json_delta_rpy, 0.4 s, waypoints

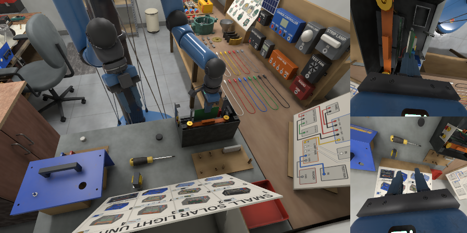R 453 -281 317, 37 -7 -93, 18 98 0, 33. L 565 25 131, 0 0 -100, -80 59 0, 2. Base. Camera 825 -475 726, -44 47 -76, 74 67 -1

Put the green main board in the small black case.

{"right": {"position": {"x": 0.1, "y": 0.2, "z": 0.0}, "rotation": {"roll": -0.1, "pitch": 0.0, "yaw": 0.5}}, "left": {"position": {"x": 0.0, "y": 0.0, "z": -26.0}, "rotation": {"roll": 0.3, "pitch": 0.4, "yaw": 0.2}, "grip": 0.00}, "base": {"forward": 0.1, "left": -0.1, "turn_left": 0.0}}
